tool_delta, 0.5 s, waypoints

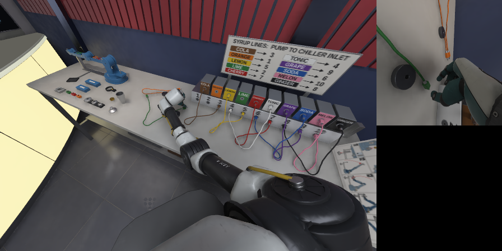R -25 553 655, 51 81 30, -51 0 86, 15, tips 15 25 124, 15 68 125, 6 43 75, -10 40 66, -21 39 59. Base. Head -25 48. Camera 600, 1 76 64, 100 -1 0

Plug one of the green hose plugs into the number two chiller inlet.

R518499526502499501499t501500500i500500500m499501500r500499500l501500499 B500500500
